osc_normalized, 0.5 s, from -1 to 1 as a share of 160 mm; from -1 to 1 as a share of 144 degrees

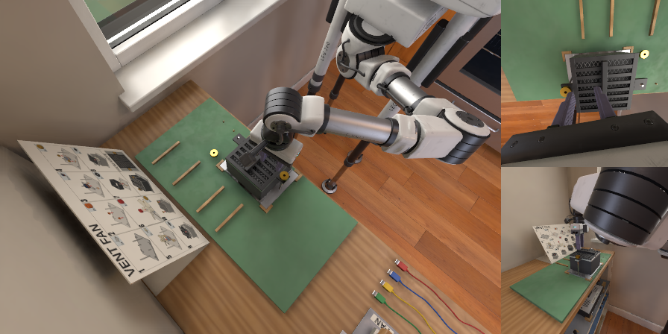R 647 41 991, 0 0 -100, 18 -98 0, 36. Base. Camera 896 201 1625, -29 -27 -92, -71 70 2

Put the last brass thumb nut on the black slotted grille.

[0.171, -0.613, -0.089, -0.001, 0.000, 0.372, 0.34, 0.000, 0.000, 0.000]
